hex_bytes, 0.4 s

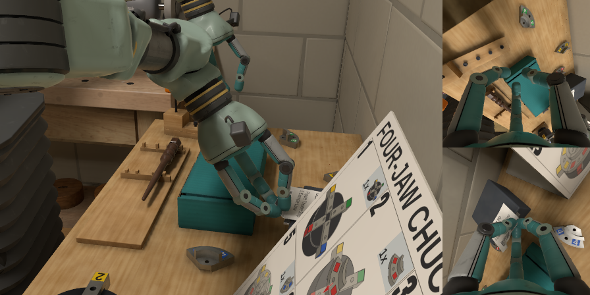R 79 339 537, 56 79 -26, -77 61 19, 0, tips 0 -8 146, 6 4 146, -6 4 146. L 18 295 894, 36 93 -11, 92 -37 -13, 24, tips 0 20 146, 17 -10 147, -17 -10 147. Camera 430, 1 43 90, 100 -2 0

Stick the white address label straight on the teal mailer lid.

7D87DC7D07C99B05DBFFF8008008008008008008008008007FF800800800800800D4A800800800800800800800800800
